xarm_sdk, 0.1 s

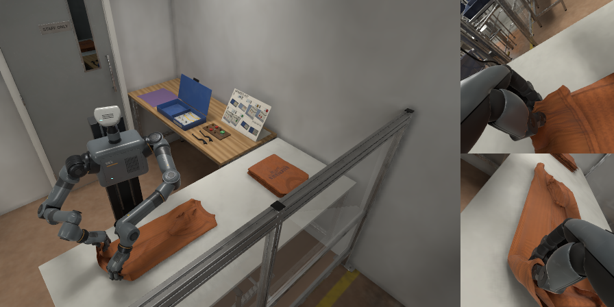R 406 -233 867, -1 2 -100, 9 100 2, 0, tips 16 44 121, 24 57 124, 6 56 124, -13 52 121. L 600 -205 868, 0 1 -100, -46 89 1, 0, tips 18 -43 121, 25 -60 125, 6 -59 124, -13 -54 122. Base. Camera 1544 -206 2195, -67 43 -60, 53 85 2
right.set_servo_cartesian([405.6, -233.4, 867.0, 179.0, -0.9, 175.0])
right.set_gripper_position(0)
right.move_thumb(16.3, 43.9, 120.5)
right.move_index(24.4, 57.0, 124.2)
right.move_middle(5.6, 56.5, 123.8)
right.move_ring(-13.0, 51.6, 121.0)
left.set_servo_cartesian([600.3, -204.7, 868.3, 179.5, 0.1, -152.4])
left.set_gripper_position(3)
left.move_thumb(17.7, -42.6, 120.8)
left.move_index(24.6, -59.9, 125.1)
left.move_middle(5.6, -59.0, 124.3)
left.move_ring(-13.2, -54.0, 121.7)
base.move(0.0, 0.0, 0.0)

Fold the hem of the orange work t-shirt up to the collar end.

right.set_servo_cartesian([405.6, -242.5, 856.9, 174.8, -0.6, 175.0])
right.move_thumb(21.3, 68.6, 107.4)
right.move_index(23.5, 39.7, 116.8)
right.move_middle(5.6, 48.1, 120.1)
right.move_ring(-13.1, 52.2, 121.0)
left.set_servo_cartesian([600.2, -205.0, 868.1, 179.5, 0.1, -152.4])
left.set_gripper_position(0)
left.move_thumb(20.9, -67.1, 108.4)
left.move_index(22.7, -39.5, 116.7)
left.move_middle(5.6, -49.1, 119.5)
left.move_ring(-13.3, -53.2, 120.7)
